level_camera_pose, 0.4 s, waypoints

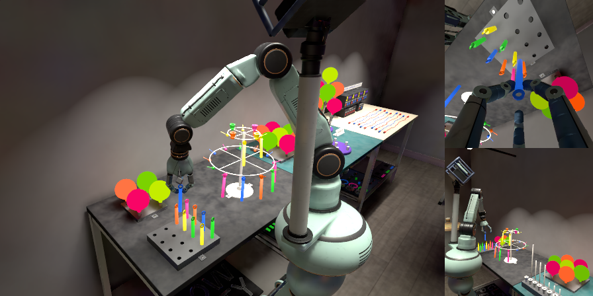R -129 570 876, -3 98 18, -91 -10 39, 43, tips 0 -14 147, 13 7 147, -51 30 147. Base. Camera 1579, 2 42 91, 100 -4 0
R468643469497598518409490539043t500500500i500500500m500500500 B500500500

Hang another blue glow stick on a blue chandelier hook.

R465635498507598517441491580028t500503499i496495497 B499500500
